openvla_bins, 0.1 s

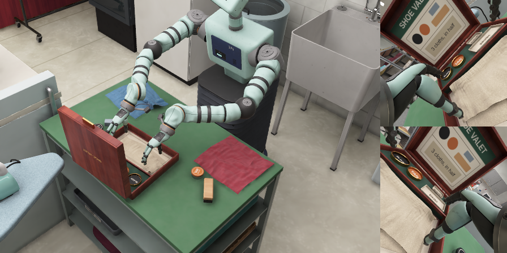R -311 35 1773, -18 84 52, -61 32 -73, 81, tips 13 -11 103, 18 88 105, 3 90 105. L -154 123 1684, -18 84 52, 61 -32 73, 81, tips 13 11 103, 18 -90 104, 4 -90 105. Base. Camera 2100, 4 -74 -67

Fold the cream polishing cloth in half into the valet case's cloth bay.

129 127 128 128 128 128 255 128 128 128 128 128 128 128 128 128 128 128 128 128 128 128 255 128 128 128 128 128 128 128 128 128 128 128 128
